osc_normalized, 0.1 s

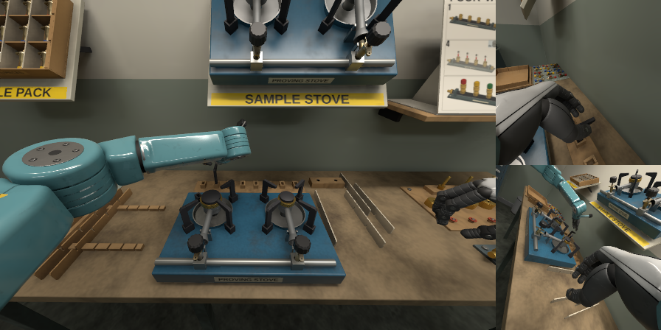R 408 -385 181, 17 19 -97, 65 72 26, 22, tips 15 28 124, 21 65 125, 4 66 126. L 718 115 131, 65 -9 -76, -14 -99 0, 27, tips 15 -26 124, 21 -68 125, 5 -68 126. Base. Head 0 33. Camera 212 0 438, 84 0 -54, 0 -100 0

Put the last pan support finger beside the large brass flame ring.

[0.000, 0.000, 0.000, 0.000, 0.000, 0.000, 0.52, 0.000, 0.000, 0.000, 0.000, 0.000, 0.000, 0.000, 0.000, 0.000, 0.011, 0.015, -0.027, -0.002, 0.006, 0.057, 0.43, 0.000, 0.000, 0.000, 0.000, 0.000, 0.000, 0.000, 0.000, 0.000, 0.000, 0.000, 0.000, 0.000, 0.000]
